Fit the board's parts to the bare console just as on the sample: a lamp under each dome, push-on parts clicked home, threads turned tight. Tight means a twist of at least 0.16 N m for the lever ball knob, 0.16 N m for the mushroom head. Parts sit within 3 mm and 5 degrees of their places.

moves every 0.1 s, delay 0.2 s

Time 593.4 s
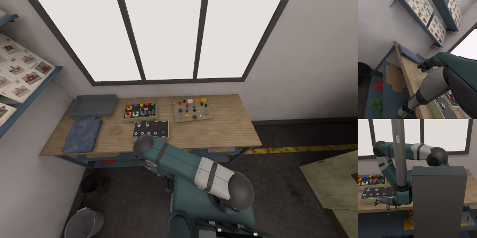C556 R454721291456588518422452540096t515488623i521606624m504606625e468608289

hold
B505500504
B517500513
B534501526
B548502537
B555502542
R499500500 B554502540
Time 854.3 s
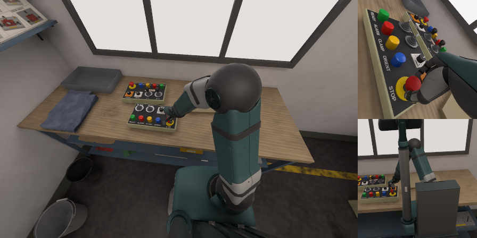C556 R484660359500600500452500588027t516519624i515577625m506544574e525536289

R498500486500498500500t500499500
R505501503500501500500i500495500
R511501511500504500500i500494500
R517501510500505500500i499494500
R521501505500505500500i499493500
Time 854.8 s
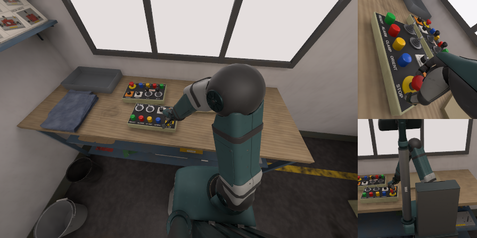C556 R484660355500600500451500587032t515516624i516582626m506544574e526535288

R519501503500504500500i499490499
R504501516i500489499
R488500530i501490499
R484500521499499499500i501497500
R488500500500497500500i500503500
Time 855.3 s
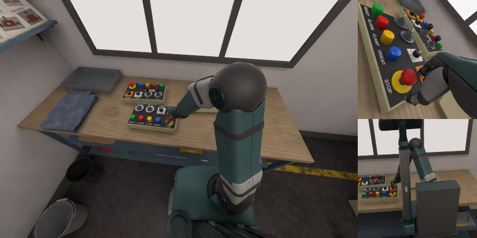C556 R486661363500600500456499590028t515516624i515574625m506544574e526537292

R488499488501496500500t503505500
R485500490500496500500t506506500i500503500
R482500496500497500500t507507500
R484500498500497501500t506510500
R498500484t504512499
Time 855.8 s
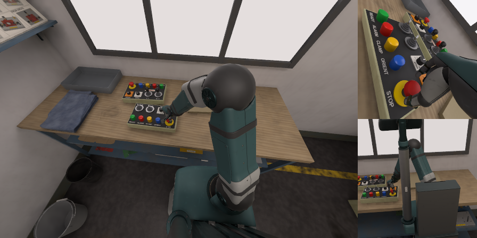C556 R480661361501600500450501587036t514509625i515577625m506544574e523538291

R513500470t502512499
R517499479500501500500t500504499
R513500500500502500500t498497500
R512501512500504500500t497495501
R517501511500505500500
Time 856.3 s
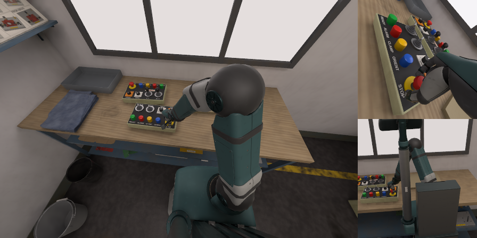C556 R483661354500600500450500587027t517520624i516580625m506544574e525535288

R521500504500505500500i498495500
R518501503499504500500i498492500
R504501517i499490500
R488500531i501490500
R484500521500498500500i501497500
